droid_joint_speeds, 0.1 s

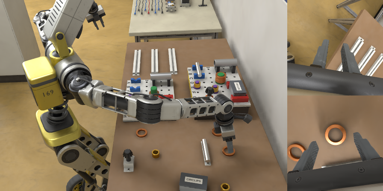R joints 104 64 -122 62 -80 64 26, 506 -555 57, 18 -11 -98, -50 -86 0, 72. L joints 92 89 -69 115 -98 101 -76, 378 456 224, 28 20 -94, 95 -16 25, 26. Torso joints 392. Base. Camera -155 -1159 976, 35 71 -61, 88 -48 -6

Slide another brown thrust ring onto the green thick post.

[-0.20, -0.04, 0.01, -0.08, 0.05, -0.17, -0.03, 0.35, 0.00, -0.01, 0.00, 0.00, 0.00, 0.01, 0.01, 0.76, 0.000, 0.000, 0.000, 0.00]
